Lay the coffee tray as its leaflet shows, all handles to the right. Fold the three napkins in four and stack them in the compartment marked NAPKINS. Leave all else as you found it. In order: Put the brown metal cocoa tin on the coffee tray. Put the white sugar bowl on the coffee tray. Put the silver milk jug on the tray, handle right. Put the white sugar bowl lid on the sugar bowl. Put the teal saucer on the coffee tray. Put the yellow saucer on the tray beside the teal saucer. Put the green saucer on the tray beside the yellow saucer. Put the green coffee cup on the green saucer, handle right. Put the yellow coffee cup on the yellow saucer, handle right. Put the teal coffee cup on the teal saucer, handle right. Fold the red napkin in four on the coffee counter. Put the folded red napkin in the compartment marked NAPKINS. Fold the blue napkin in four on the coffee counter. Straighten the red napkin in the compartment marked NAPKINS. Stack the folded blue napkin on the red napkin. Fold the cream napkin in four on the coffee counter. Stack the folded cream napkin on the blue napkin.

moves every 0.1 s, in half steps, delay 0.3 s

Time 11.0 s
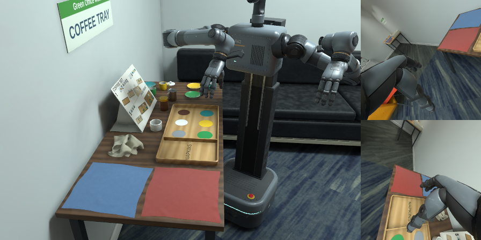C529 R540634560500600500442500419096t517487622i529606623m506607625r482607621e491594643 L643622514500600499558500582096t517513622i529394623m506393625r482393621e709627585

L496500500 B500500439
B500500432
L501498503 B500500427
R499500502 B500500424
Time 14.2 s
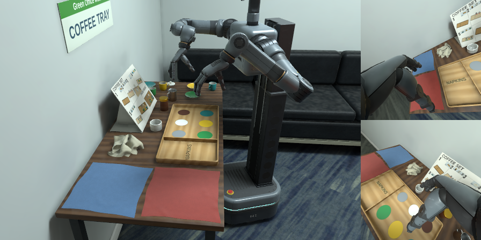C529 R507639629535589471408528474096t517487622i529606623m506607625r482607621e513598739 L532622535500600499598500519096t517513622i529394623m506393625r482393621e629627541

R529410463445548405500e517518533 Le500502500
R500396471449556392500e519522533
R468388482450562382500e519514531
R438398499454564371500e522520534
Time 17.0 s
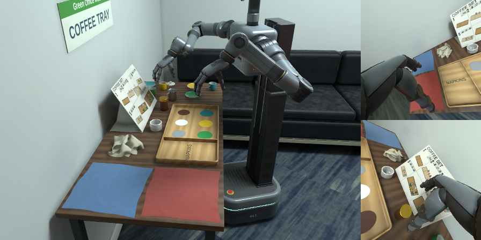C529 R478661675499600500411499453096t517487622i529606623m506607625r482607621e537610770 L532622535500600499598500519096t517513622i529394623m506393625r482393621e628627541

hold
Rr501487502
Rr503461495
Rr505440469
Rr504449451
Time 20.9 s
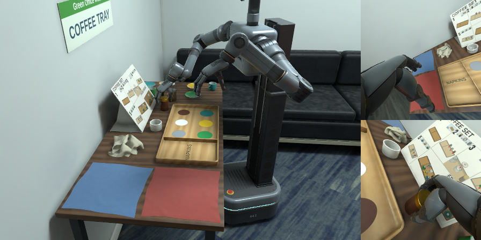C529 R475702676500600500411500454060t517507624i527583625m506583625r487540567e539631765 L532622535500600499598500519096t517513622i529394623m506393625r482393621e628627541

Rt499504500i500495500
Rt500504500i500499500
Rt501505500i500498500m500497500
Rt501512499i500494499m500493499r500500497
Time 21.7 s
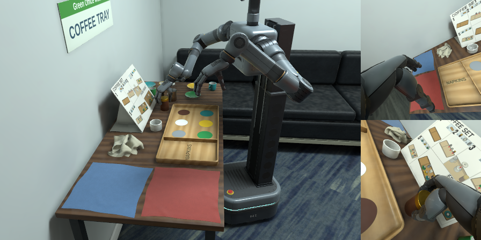C529 R475702676500600500411500454050t517513624i526577625m506581624r487540565e539631765 L532622535500600499598501519096t517513622i529394623m506393625r482393621e628627541

Rr500500497
Rr500500497
R500490500
R500478500r500501497
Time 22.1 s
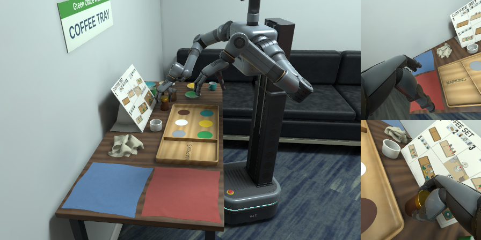C529 R475702676500600500411500454048t517514624i526576625m506580624r487540561e539631765 L532622535500600499598501519096t517513622i529394623m506393625r482393621e628627541

R500462500
R502448500
R515448493r500501499
R531456483
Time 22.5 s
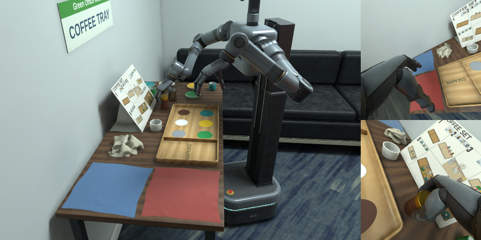C529 R475699676500600500411500454048t517514624i526576625m506580624r487541558e539630765 L532622535500600499598500519096t517513622i529394623m506393625r482393621e628627541

R546472476
R555488472e502506498
R559498469e503514495
R559500469e502520491
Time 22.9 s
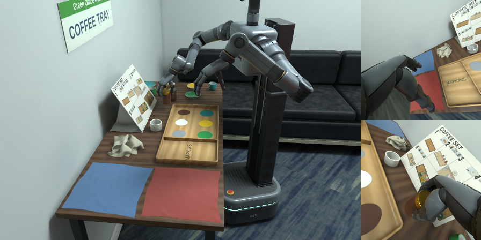C529 R480688674500600500411500454048t517514624i526576625m506580624r487542557e539625767 L532622535500600499598500519096t517513622i529394623m506393625r482393621e628627541

R559502471500500500500e502524489
R559500469
R557502470
R557508470
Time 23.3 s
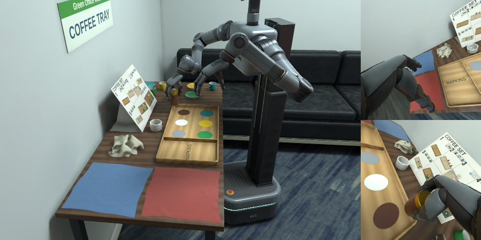C529 R493688667500600500411500454048t517514624i526576625m506580624r486542557e540628766 L532622535500600499598500519096t517513622i529394623m506393625r482393621e629627541

R544520478
R526536486
R511540494
R502532500
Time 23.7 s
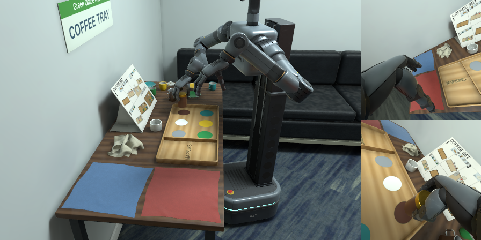C529 R505690661500600500411500454048t517514624i526576625m506580624r486542556e540635763 L532622535500600499598500519096t517513622i529394623m506393625r482393621e628628541

R500518502
hold
hold
hold
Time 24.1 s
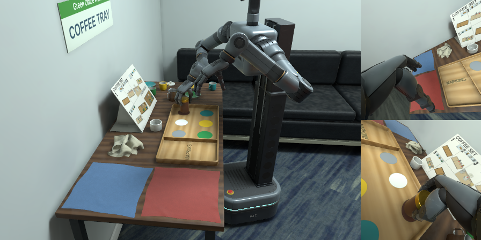C529 R507697660500600500411500454048t517514624i526576625m506580624r486542556e542640761 L532622535500600499598500519096t517513622i529394623m506393625r482393621e628628541

hold
R498500500
R496504503
R497506505
R497506505
R497506505
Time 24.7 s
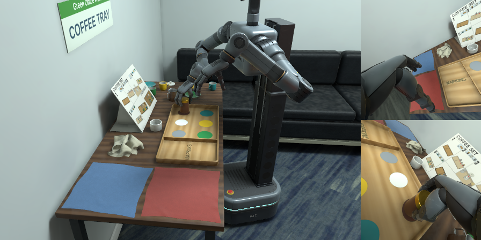C529 R507698660500600500411500454048t517514624i526576625m506580624r486542556e543640761 L532622535500600499598500519096t517513622i529394623m506393625r482393621e628628541

R496506503
R498506502
R502506500
R502504500
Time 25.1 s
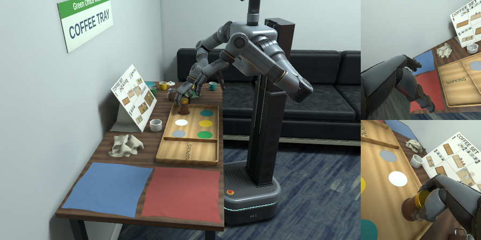C529 R507699661500600500411500454048t517514624i526576625m506580624r486542556e543640761 L532622535500600499598500519096t517513622i529394623m506393625r482393621e628628541

R500504500e496496499
R500504500
R500500500
hold
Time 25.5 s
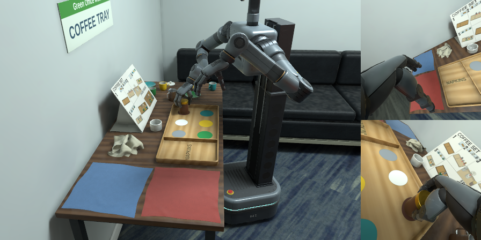C529 R507700661500600500411500454048t517514624i526576625m506580624r486542556e544641761 L532622535500600499598500519096t517513622i529394623m506393625r482393621e628628541

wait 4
Rt502519497i499488498m500493498r500501500
Rt501509499i500494499m500497499
R500500502t500499500i500501500m500500501r500499500
Rm500501500r500499500
Rt500499500i500502500m500502500
Rt500499500i500502500m500502500
Rt500497500i500503500m500503500
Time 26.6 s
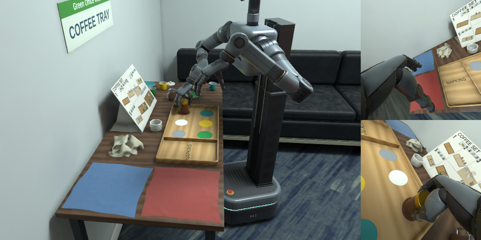C529 R507701661500600500411500454050t517512624i526577625m506580624r486543556e543640761 L532622535500600499598501519096t517513622i529394623m506393625r482393621e628627541

Rt500492500i501510500m500508500r500499504
Rt500490500i501513500m500511500r500499505
Rm500508500r500499505
Rr500499506
Rt500499500
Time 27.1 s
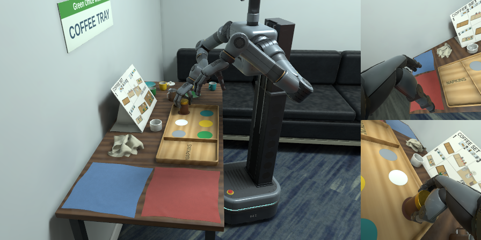C529 R507701661500600500411500454063t517506624i527585625m506587625r487541559e543640761 L532622535500600499598500519096t517513622i529394623m506393625r482393621e628627541

Rr500500504
hold
hold
R500486500t500496500i500504500m500504500
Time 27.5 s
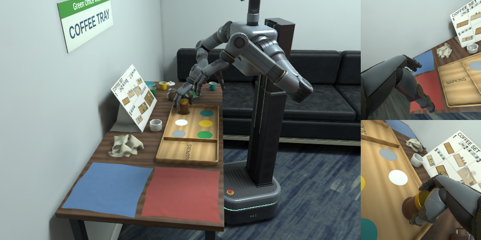C529 R507701661500600500411500454075t517501624i528592625m506593625r487540565e543640761 L532622535500600499598501519096t517513622i529394623m506393625r482393621e628627541

R500472500t500491500i501509500m500509500
R500458500
R500448498
R496436493i500501500
R489432486500496500500
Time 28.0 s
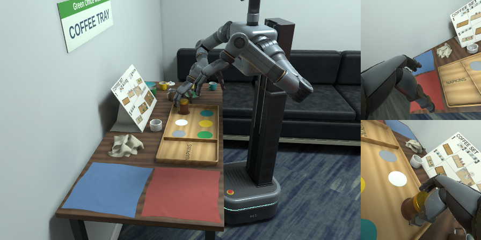C529 R507698661500600500411500454084t516496624i528597625m506597625r487540567e543639762 L532622535500600499598500519096t517513622i529394623m506393625r482393621e628627541

R470454465500486500500
R451480443500478500500
R443494432500474500500e448490448
R443498432500474500500
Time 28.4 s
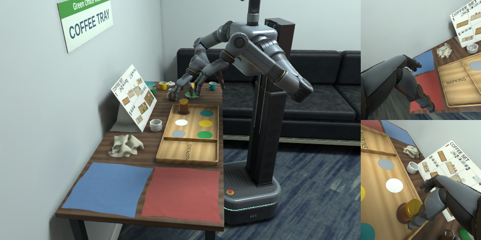C529 R506684659500600499412500453093t517492623i529602625m506602625r487540567e539635762 L532622535500600499598501519096t517513622i529394623m506393625r482393621e628627541

R443500432500474500500
R445498432500474502500
R445498434498474502500
R443500434498474500500
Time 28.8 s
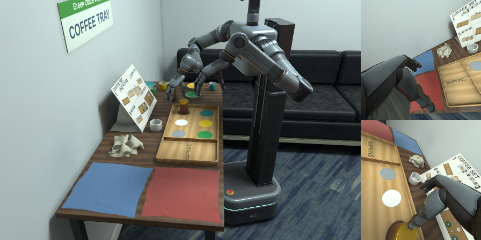C529 R494682646500600500422500438093t517492623i529602625m506602625r487540567e528633751 L532622534500600499598500519096t517513622i529394623m506393625r482393621e628627541

R441500433500474500500
R443500432500474500500
R448504437498474500500
R452512445498476502500
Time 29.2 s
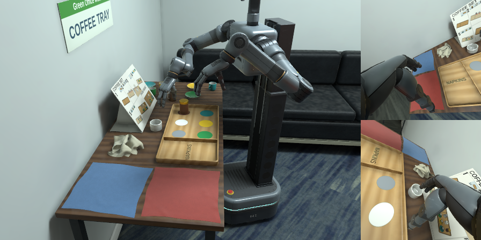C529 R482681631500600500436500424093t517492623i529602625m506602625r487540567e520631737 L532622535500600499598501519096t517513622i529394623m506393625r482393621e628627541

R463526461498486502500
R477536478
R488536490
R495528497e502506489
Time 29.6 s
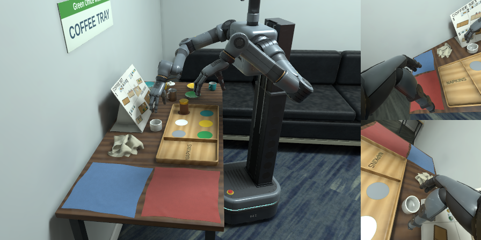C529 R470682617500600500452500412093t517492623i529602625m506602625r487540567e514627722 L532622534500600499598501519096t517513622i529394623m506393625r482393621e628627541

R500516498
R498506500
hold
hold
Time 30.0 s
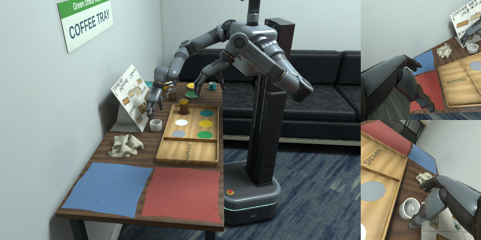C529 R466689614500600500453500412093t517492623i529602625m506602625r487540567e514628716 L532622535500600499598500519096t517513622i529394623m506393625r482393621e628627541

R500512502
R498528502
R498540502500498500500
R498548500
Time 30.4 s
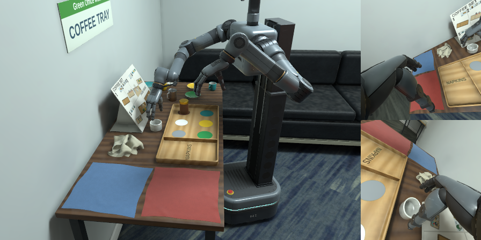C529 R466690613500600500453500412093t517492623i529602625m506602625r487540567e515629716 L532622535500600499598500519096t517513622i529394623m506393625r482393621e628627541

R500550500
R500548500
R500540500
R500528500500500500500
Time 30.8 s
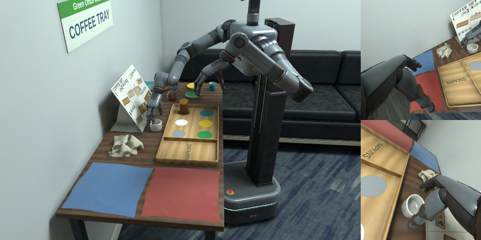C529 R466698614500600500454500411093t517492623i529602625m506602625r487540567e516632714 L532622535500600499598500519096t517513622i529394623m506393625r482393621e628627541

R502514502
R500504502
hold
hold
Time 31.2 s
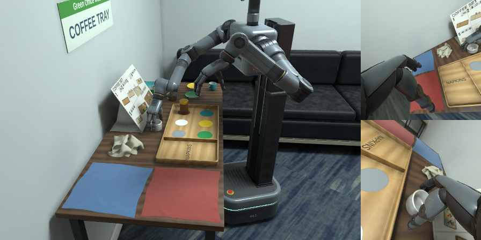C529 R466707614500600500454500411093t517492623i529602625m506602625r487540567e518636711 L532622535500600499598501519096t517513622i529394623m506393625r482393621e628627541

R500500500t500504500i500497500m500497500
Rt500506500i500495500m500495500
Rt500506500m500495500
Rt500505500i500496500m500495500
Rt500505500i500496500m500495500
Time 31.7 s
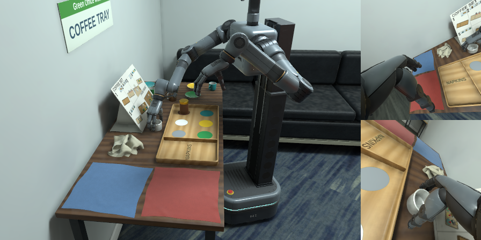C529 R466708614500600500454500411089t517494624i528599625m506600624r487540567e518636711 L532622535500600499598500519096t517513622i529394623m506393625r482393621e628627541

Rt500506500i500496500m500495500
Rt500506500i500496500m500495500
Rt500505500i500496500m500495500
Rt500505500i500496500m500495500
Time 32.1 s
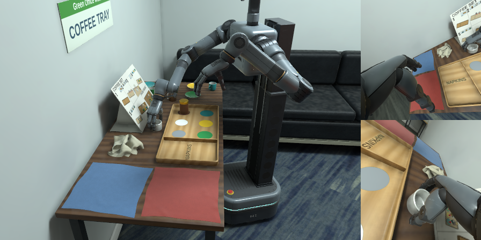C529 R466708614500600500454500411076t517501624i528594625m506593624r487540567e518636711 L532622535500600499598501519096t517513622i529394623m506393625r482393621e628627541

Rt500505500i500496500m500495500
Rt500505500i500496500m500501500
Rt500499500i500496500
Rt500499500i500496500m500501500
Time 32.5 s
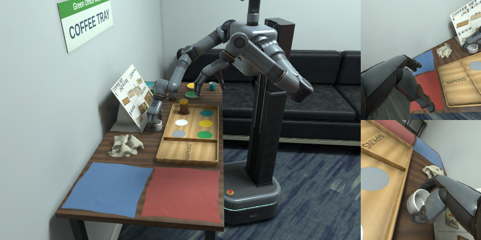C529 R466708614500600500454500411064t517507624i527589625m506588625r487540567e518636711 L532622535500600499598500519096t517513622i529394623m506393625r482393621e628627541

Rt500501500i500501500m500499500
Rt500508500i500498500m500496500r500500499
Rt501514499i500495500m500493499r500500497
Rt501517499i499492500m500492499
Rr500500497
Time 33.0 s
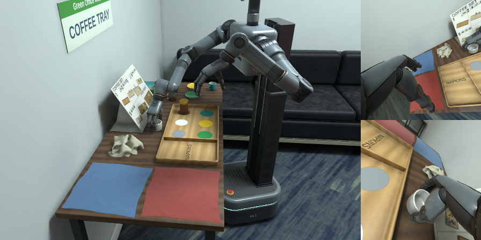C529 R466708614500600500454500411063t517508624i527586625m506588625r487540567e518636711 L532622535500600499598500519096t517513622i529394623m506393625r482393621e628627541

Rt501516498i499491499m500491499r500500497
Rr500500497
Rr500500497
R500496500r500500497
R500486500
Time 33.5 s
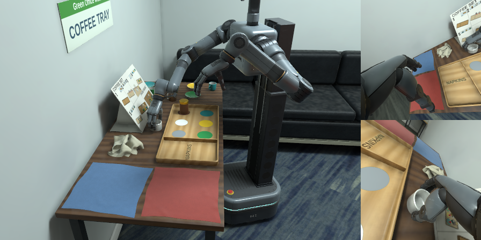C529 R466708614500600500454500411059t517511624i527585625m506587624r487541563e518636711 L532622535500600499598500519096t517513622i529394623m506393625r482393621e628627541

R500474500r500501498
R500460500
R504450501
R516450507500504500500r500501499e489480527
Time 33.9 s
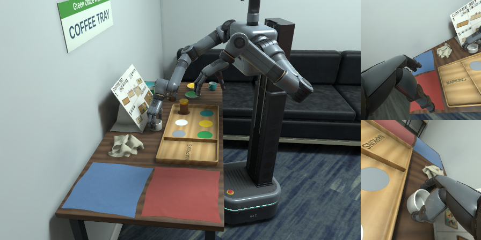C529 R466707614500600500454500411059t517510623i527585624m506587624r487541559e518636712 L532622535500600499598500519096t517513622i529394623m506393625r482393621e628627541

R532456514500508500500
R547474519500512500500
R556490523500514498500
R558498524502514498500
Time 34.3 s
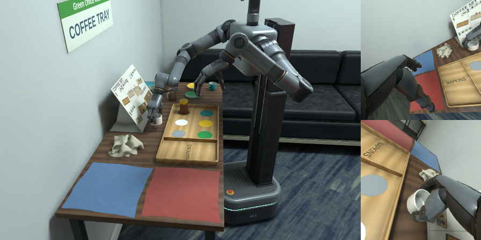C529 R467697614500600500453500412059t517510623i527585624m506587624r487542558e516632716 L532622534500600499598500519096t517513622i529394623m506393625r482393621e628627541

R558500524502514500500
R558500524500514500500
R558500524500514500500
R560498524500514500500
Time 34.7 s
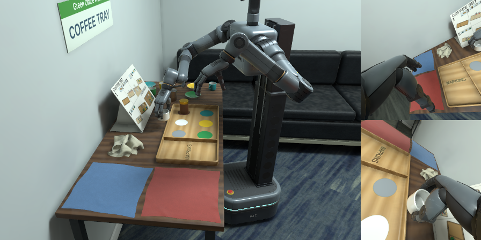C529 R479694619500600500444500417059t517510623i527585624m506587624r487542557e519635725 L532622535500600499598500519096t517513622i529394623m506393625r482393621e628628541

R558500524500514500500
R558506523502514498500e521518520
R551514520502514498500e520518516
R536528515e519518510
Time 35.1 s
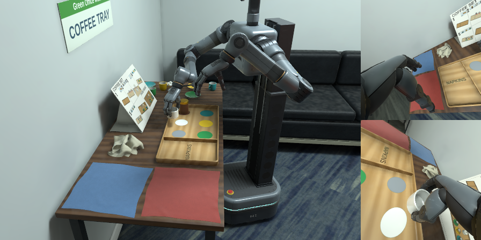C529 R492693625500600500435500424059t517510623i527585624m506587624r487542557e524640733 L532622535500600499598500519096t517513622i529394623m506393625r482393621e628628541

R518538506500502500500e515518505
R507536503e510514498
R502526500e507508496
R500514500
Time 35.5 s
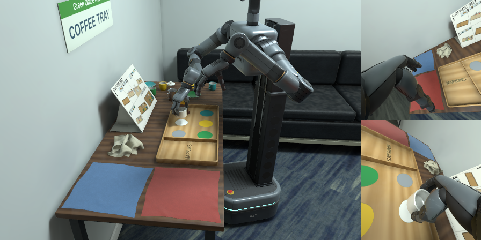C529 R502697629500600500429500430059t517510623i527585624m506587624r487542557e529645737 L532622535500600499598500519096t517513622i529394623m506393625r482393621e628627541

hold
hold
hold
hold
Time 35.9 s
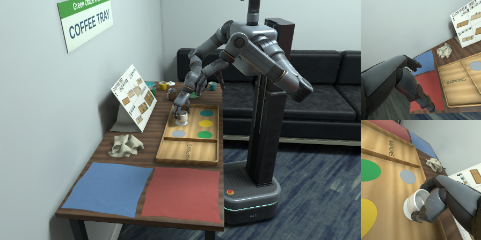C529 R503703629500600500429500430059t517510623i527585624m506587624r487542557e530647736 L532622534500600499598500519096t517513622i529394623m506393625r482393621e628627541

R496502503
R495504503
R495506505
R497508505
R496508503
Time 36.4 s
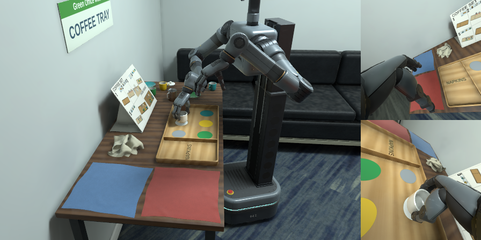C529 R503703629500600500429500430059t517510623i527585624m506587624r487542557e531647736 L532622535500600499598500519096t517513622i529394623m506393625r482393621e628627541

R498504500
R500504500
R502504500
R502504500
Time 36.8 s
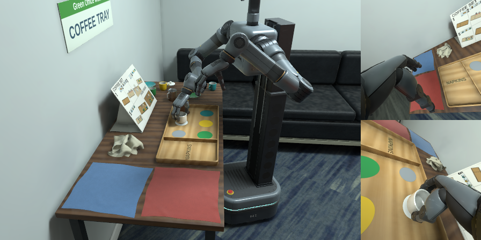C529 R502705630500600500429500430059t517510623i527585624m506587624r487542557e531647737 L532622535500600499598500519096t517513622i529394623m506393625r482393621e628627541

R500504500
R500504500
R500506500
R500508502
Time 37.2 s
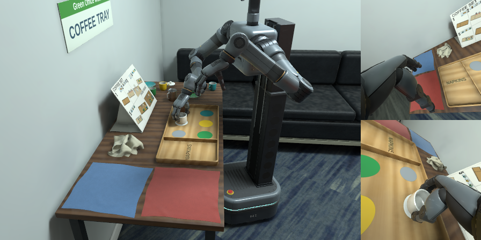C529 R502706630500600500429500430059t517510623i527585624m506587624r487542557e531648737 L532622535500600499598500519096t517513622i529394623m506393625r482393621e628627541

R500498502
hold
hold
hold
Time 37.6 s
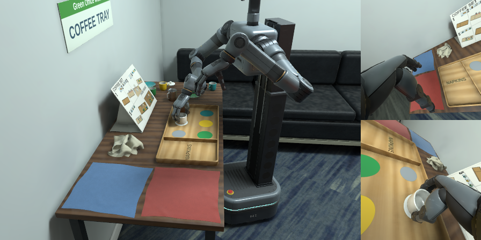C529 R502707630500600500429500430059t517510623i527584624m506587624r487542557e532648736 L532622535500600499598501519096t517513622i529394623m506393625r482393621e628627541

hold
R500500500
Rt500510499i500496500m500495499
Rt500502500i500499500m500499500
Rt500499500i500501500m500501500
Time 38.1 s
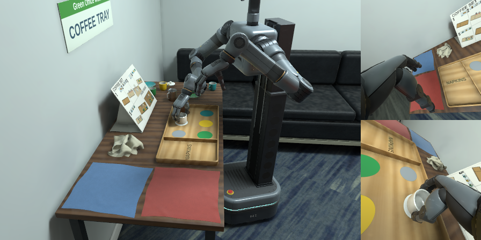C529 R502706630500600500429500430059t517510623i527584624m506587624r487542557e531648737 L532622535500600499598500519096t517513622i529394623m506393625r482393621e628627541

Rt500499500i500502500m500502500
Rt500499500i500502500m500502500
Rt500498500i500503500m500503500
Rt500492500i501507500m500507500r500499503
Rt500487500i501511500m500511500r500499505
Rt500490500m500508500r500498506
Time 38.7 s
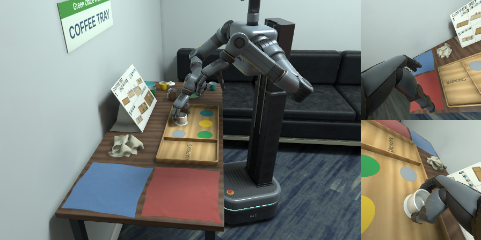C529 R502706630500600500429500430064t516508623i527587624m506589624r487542557e531648737 L532622535500600499598501519096t517513622i529394623m506393625r482393621e628627541

Rm500502500r500499505
Ri500501500m500499500r500499504
Rr500500503
hold
